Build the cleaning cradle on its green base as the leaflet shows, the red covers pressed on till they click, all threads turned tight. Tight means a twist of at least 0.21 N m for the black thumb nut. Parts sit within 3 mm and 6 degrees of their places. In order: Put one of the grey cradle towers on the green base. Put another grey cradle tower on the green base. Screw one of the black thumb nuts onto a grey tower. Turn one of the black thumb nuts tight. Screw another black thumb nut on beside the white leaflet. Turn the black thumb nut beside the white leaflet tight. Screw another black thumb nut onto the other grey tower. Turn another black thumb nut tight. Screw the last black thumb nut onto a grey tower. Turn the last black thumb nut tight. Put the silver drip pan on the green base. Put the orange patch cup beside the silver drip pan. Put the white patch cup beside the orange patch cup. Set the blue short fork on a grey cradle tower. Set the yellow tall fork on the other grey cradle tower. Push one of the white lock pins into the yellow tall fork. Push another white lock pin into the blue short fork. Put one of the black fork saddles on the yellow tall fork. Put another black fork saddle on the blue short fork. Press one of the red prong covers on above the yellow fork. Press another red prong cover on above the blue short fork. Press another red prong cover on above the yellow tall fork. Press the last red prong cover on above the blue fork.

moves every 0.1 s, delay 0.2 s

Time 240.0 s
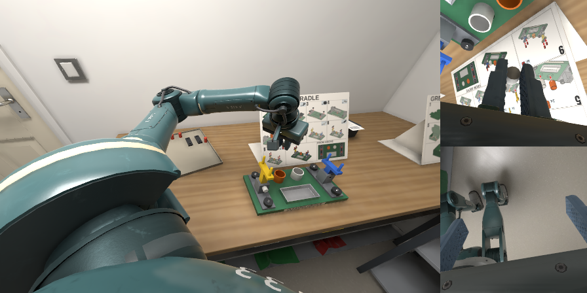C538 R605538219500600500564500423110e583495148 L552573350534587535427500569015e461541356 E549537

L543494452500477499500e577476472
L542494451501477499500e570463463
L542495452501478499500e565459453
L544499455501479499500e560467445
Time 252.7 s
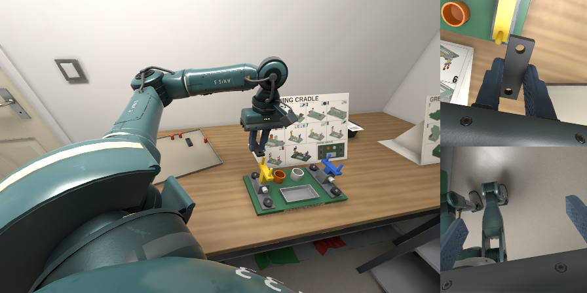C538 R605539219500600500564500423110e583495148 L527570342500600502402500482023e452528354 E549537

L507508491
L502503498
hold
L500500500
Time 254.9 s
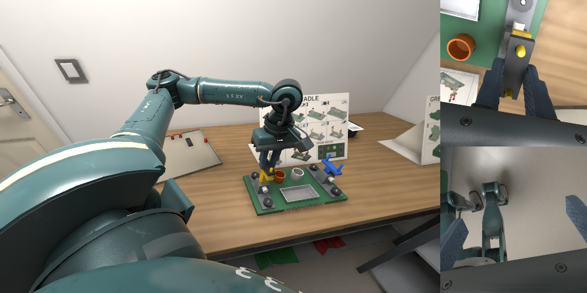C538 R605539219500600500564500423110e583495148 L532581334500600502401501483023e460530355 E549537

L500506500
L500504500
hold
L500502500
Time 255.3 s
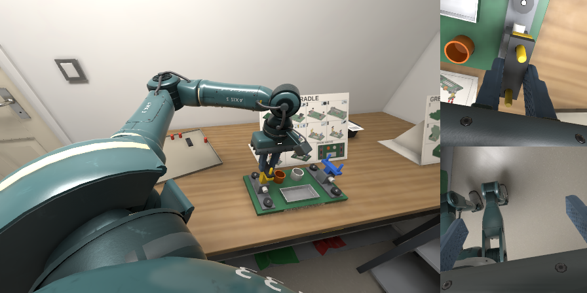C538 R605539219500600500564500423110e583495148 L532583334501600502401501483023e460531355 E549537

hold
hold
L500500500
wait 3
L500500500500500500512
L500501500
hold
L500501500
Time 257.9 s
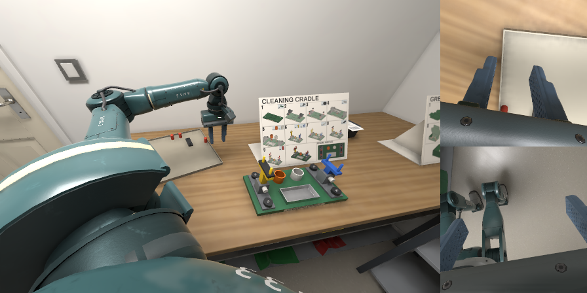C538 R605539219499600500564500423110e583495148 L491585377500600501404500470038e423539345 E549537

L459521543501496500500
L459522542501496500500
L460522541500496500500
L464523538500497500500
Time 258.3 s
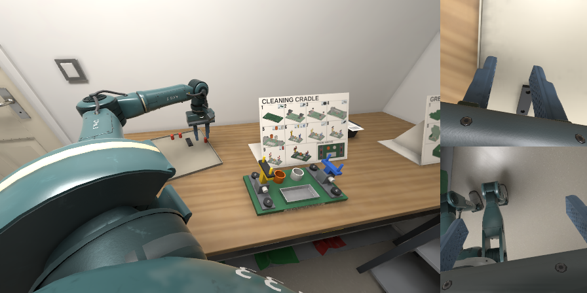C538 R605539219500600500564500423110e583495148 L474594395500600500407500464038e419540343 E549537

Re500500500 L470523532501498500500e512499507
L478521523
L488515515501499500500
L495509506
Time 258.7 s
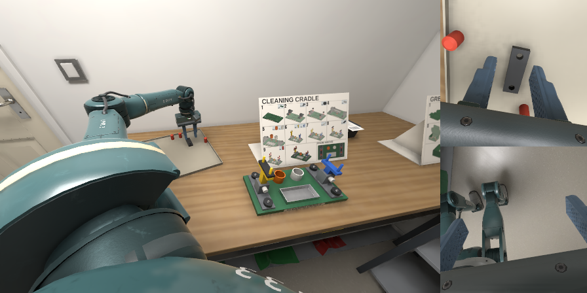C538 R605539219500600500564500423110e583495148 L458604410500600500408500460038e422541344 E549537

hold
hold
hold
hold
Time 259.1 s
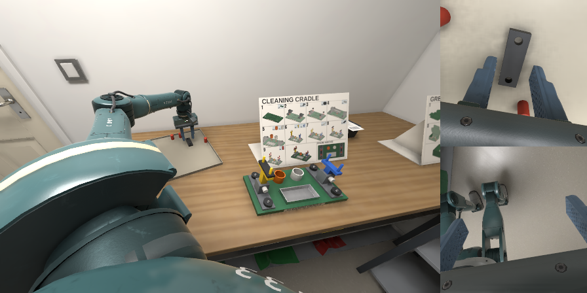C538 R605539219500600500564500423110e583495148 L454608414500600500409500459038e425541346 E549537

L501507500
L501513500
L500513500499500500500
L500510500
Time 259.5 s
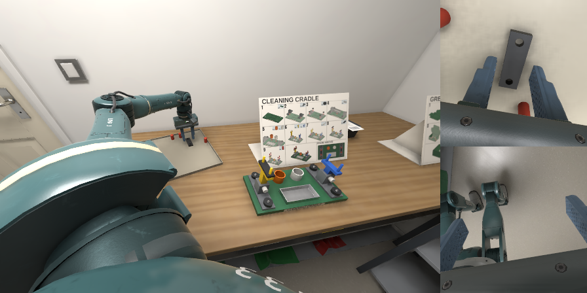C538 R605539219500600500564500423110e583495148 L455610414500600501409500459038e425541346 E549537

L501507500
L500505500500500500493
L500502500
hold
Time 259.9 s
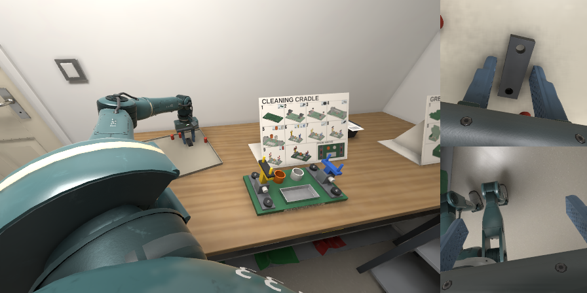C538 R605539219500600500564500423110e583495148 L455614414500600500409500459038e426542347 E549537

L500500500500500500493
L500500500
L500500500500500500493
hold
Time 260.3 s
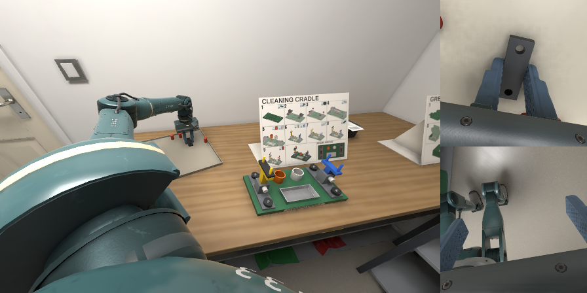C538 R605539219500600500564500423110e583495148 L455614414500600500409500459024e426542347 E549537

L500500500500500500493
L500497500
L500485500500502500500
L503470499500506500500
L513456493500514500500
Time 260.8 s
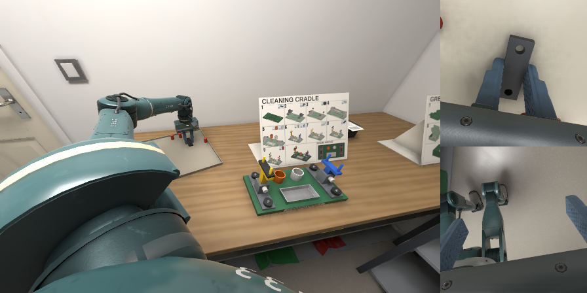C538 R605539219500600500564500423110e583495148 L455614414500600500409500459023e426542347 E549537

L524449488500523500500
L537453482500529500500
L548462477499532500500
L555472473499534500500
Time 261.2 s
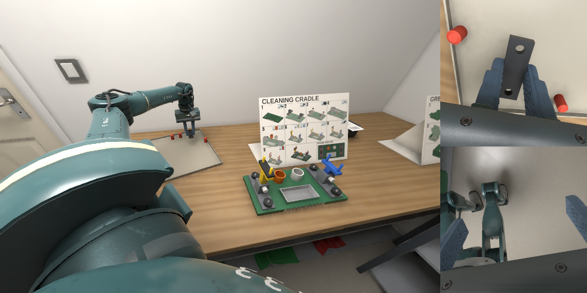C538 R605539219500600500564500423110e583495148 L460597412501600500403501478023e424540345 E549537

L557478472499536499500
L558483471500538499500
L560485470500540499500e525490510
L560487470500541500500e529488510
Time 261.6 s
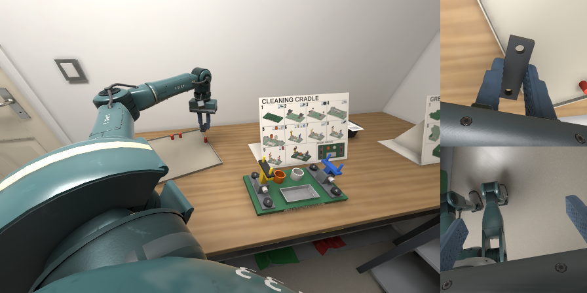C538 R605539219500600500564500423110e583495148 L481584401501600500404501527023e429537348 E549537

L560487471500541499500
L560487470499543499500
L559487470499543500500
L559487471500543500500
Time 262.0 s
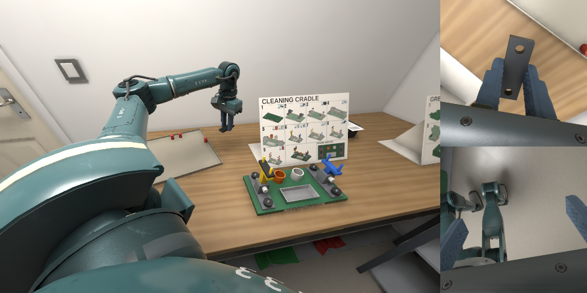C538 R605539219500600500564500423110e583495148 L507578388501600500436500576023e441533352 E549537

L560487471500543499500
L560487471500543499500
L559487470500542499500
L559487470500541499500e555489491
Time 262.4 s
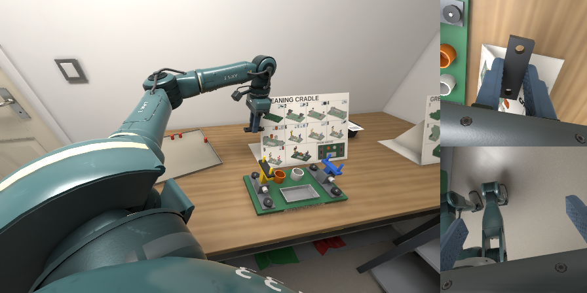C538 R605539219500600500564500423110e583495148 L532572376500600499493501600023e461530355 E549537

L560487470500541500500e557488485
L560488471500540500500
L560490471500539499500
L560497471500536499500
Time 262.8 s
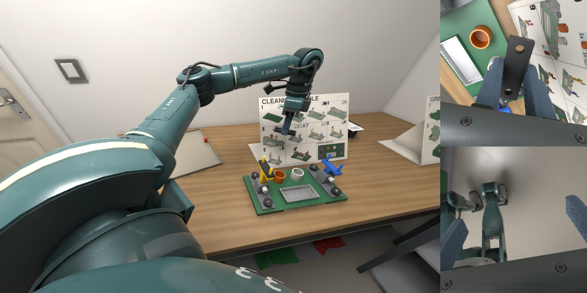C538 R605539219500600500564500423110e583495148 L557567363500600499551501586023e484526351 E549537

L559504471500534499500
L552518474501530500500
L542530480501527499500
L526534488501520499500
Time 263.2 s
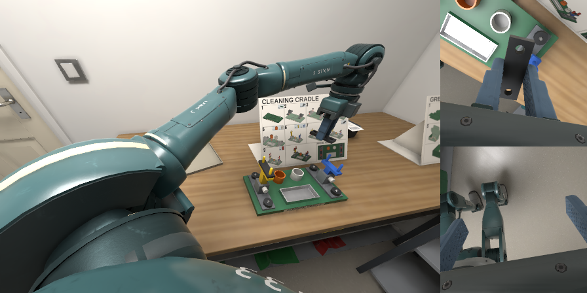C538 R605539219500600500564500423110e583495148 L582565351499600498588501548023e510525337 E549537

L511529496500513499500
L503517499500507500500
L500507500
hold
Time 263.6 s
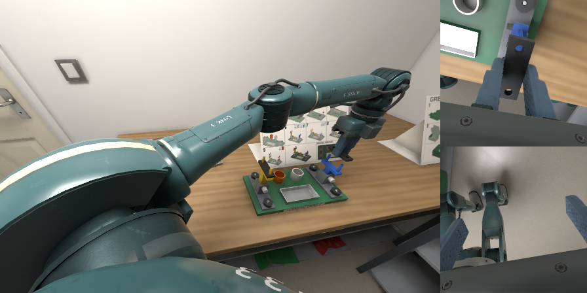C538 R605539219500600500564500423110e583495148 L594577344500600499598501519023e522531327 E549537

hold
hold
hold
L500501500
L500503501501500499500
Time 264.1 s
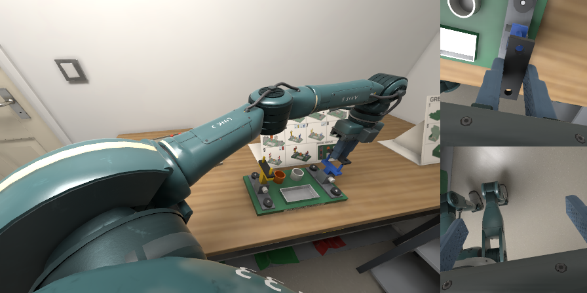C538 R605539219500600500564500423110e583495148 L594579344499600500599501517023e522532327 E549537

L499506500502500499500
L499506500
L500506500
L500506501
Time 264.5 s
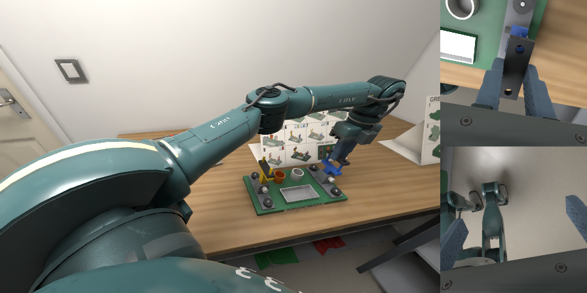C538 R605539219500600500564500423110e583495148 L594581344500600501599500517023e521532329 E549537

L500506500
L500506500
L500506500
L500506500
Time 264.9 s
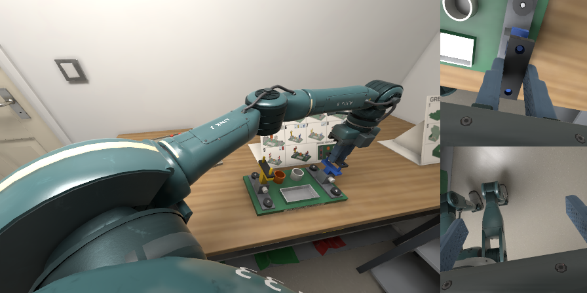C538 R605539219500600500564500423110e583495148 L594583345500600501599500517023e520533329 E549537

L500506500
L500506500
L500506500
L500506500
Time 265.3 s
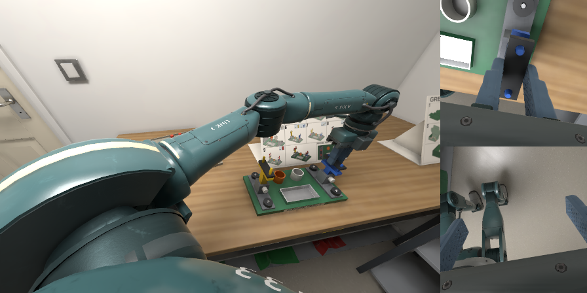C538 R605539219500600500564500423110e583495148 L594586345500600501599500517023e520535330 E549537

L500506500
L500506500
L500506500
L500505500
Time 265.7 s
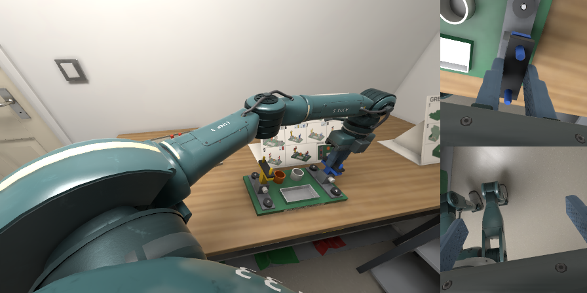C538 R605539219500600500564500423110e583495148 L594588345500600501599500517023e520536330 E549537

L500503500
hold
hold
L500500500
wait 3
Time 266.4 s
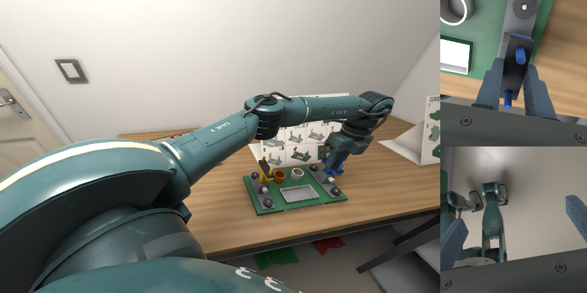C538 R605539219500600500564500423110e583495148 L594590345500600501599500517023e520537330 E549537

L500501500500500500512
hold
hold
hold
L500497500
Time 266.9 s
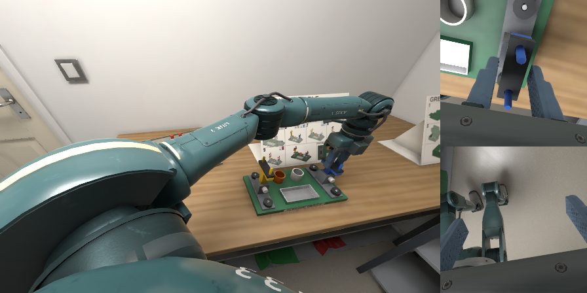C538 R605539219500600500564500423110e583495148 L594590345500600501599500517035e520537330 E549537

L500485501500499500500
L496471502500496500500
L485460507500492500500
L471457514500489500500
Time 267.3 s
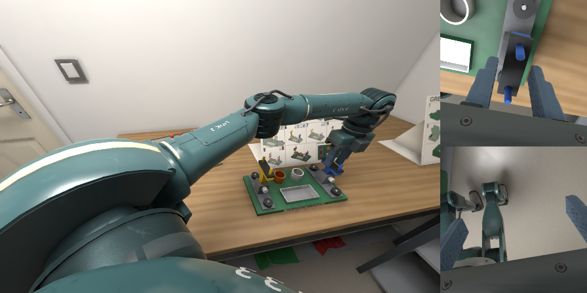C538 R605539219499600500564500423110e583495148 L594586345500600501598500518035e520536330 E549537

L456467522500487500500
L446480526500485501500
L442493527499484501500
L441500527499484500500
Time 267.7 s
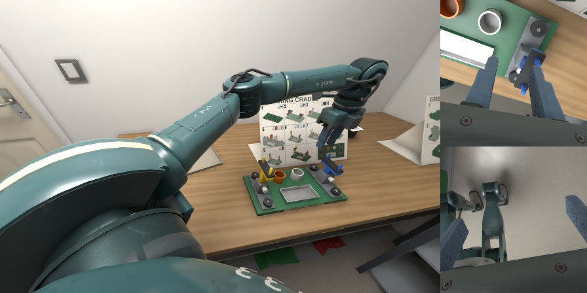C538 R605539219499600500564500423110e583495148 L580571352500600502594499534035e509528339 E549537

L440506528499483500500
L441508528500482501495
L441509528500481501500
L441509527499481500500
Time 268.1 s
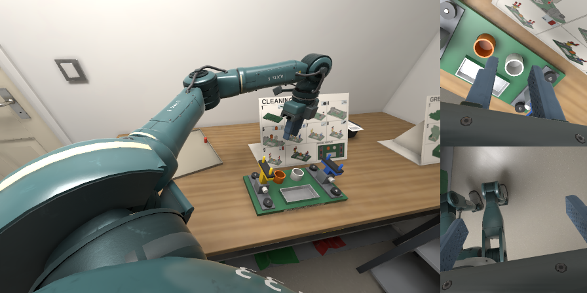C538 R605539219499600500564500423110e583495148 L555571363500600501583499556035e485528351 E549537

L441509527499481500500
L442509528500481501500
L442508528500481501500e453504496
L442508528500480500500
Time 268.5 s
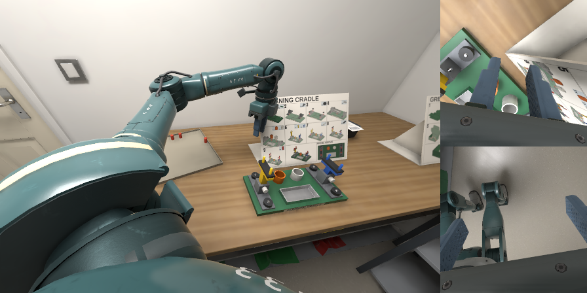C538 R605539219499600500564500423110e583495148 L530575375500600500564500577030e461532355 E549537

L442508527500480500500
L442509528500480500500
L442508528500480500500
L442508528500481500500
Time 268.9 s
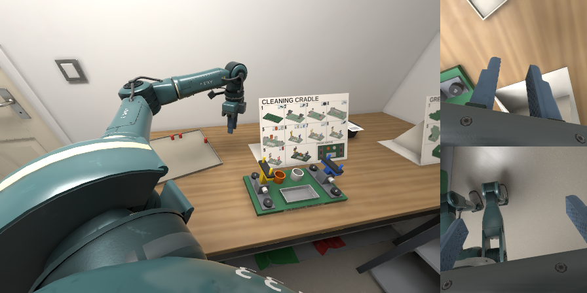C538 R605539219500600500564500423110e583496148 L506579387500600500540500592030e442535353 E549537

L442509527500481500500
L442509527500481500500
L442508528500482501500
L442508528500482501500
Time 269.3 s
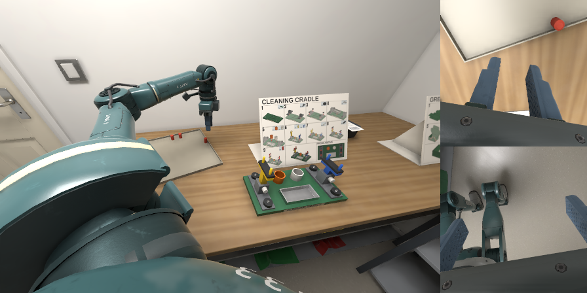C538 R605539219499600500564500423110e583496148 L481582398501600500512500599030e428538348 E549537

L443510527500483500500
L442512527500483500500
L443516527501484500500
L446521526501485500500
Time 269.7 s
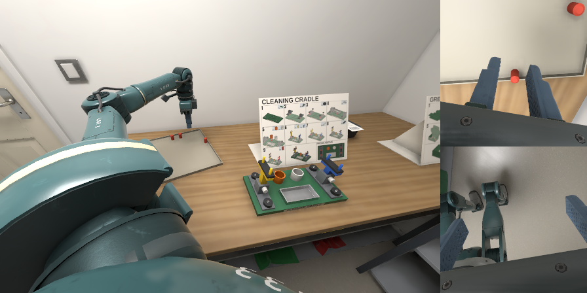C538 R605539219499600500564500423110e583496148 L457586410501600499486501599030e422539344 E549537

L453528522500487501500
L462532518500489501500
L477531512501492501500
L489526506501495500500
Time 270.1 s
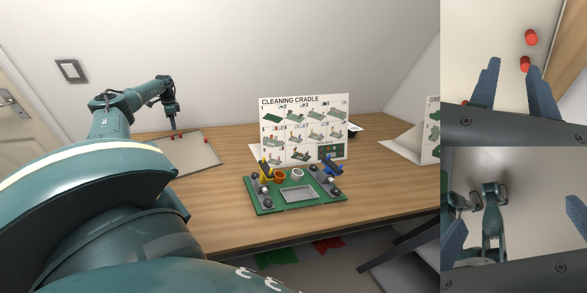C538 R605539219500600500564500423110e583496148 L435596420501600499465501594030e424540346 E549537

L497515503
L500505501
hold
L500500500
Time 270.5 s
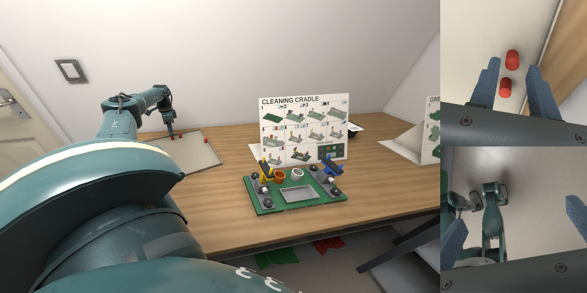C538 R605539219500600500564500423110e583496148 L430605423501600500460501591030e429543348 E549537

hold
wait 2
L501501500
L501506499
L501513499500499500500
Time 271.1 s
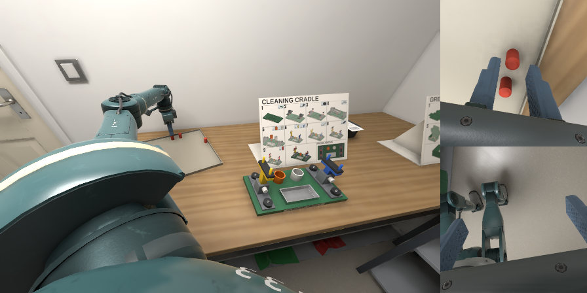C538 R605539219500600500564500423110e583495148 L430605423501600500460500591030e429543348 E549537

L499518499
L500520500
L500514500
L500507500500500500470
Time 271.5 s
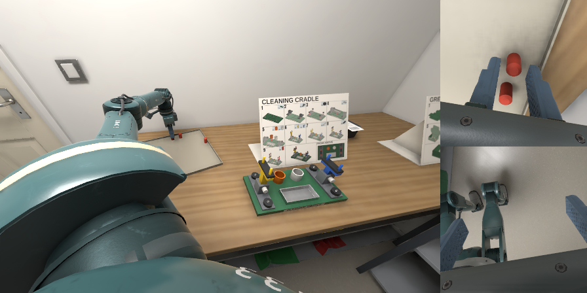C538 R605539219500600500564500423110e583495148 L430610422501600500459500591030e429544348 E549537

L500502500
hold
hold
L500498500
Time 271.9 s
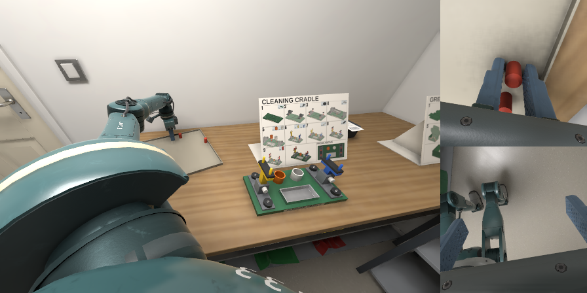C538 R605539219500600500564500423110e583495148 L430614422501600500459500591018e430546348 E549537

L502486498500503500500
L506474495500506500500
L516471486500513500500
L526475476500519500500
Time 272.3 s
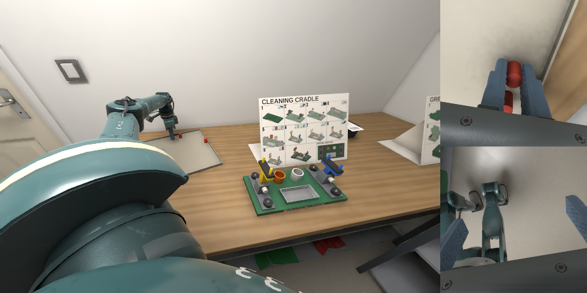C538 R605539219500600500564500423110e583495148 L431612422501600500460501592016e429545348 E549537

L534478468500525500500
L541479462499532499500
L546480458499537499500
L548481456499541500500
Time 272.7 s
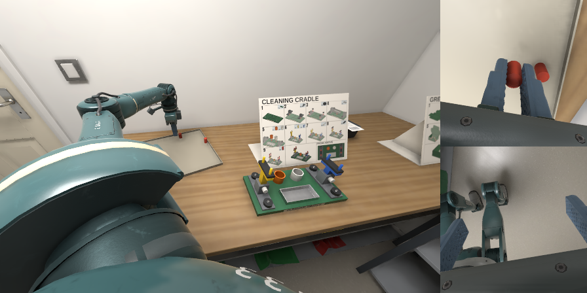C538 R605539219500600500564500423110e583495148 L441600413500600501485499599016e418541341 E549537

L549482455499543500500
L548483456499545500500
L549484456498547499500
L549484456498547499500
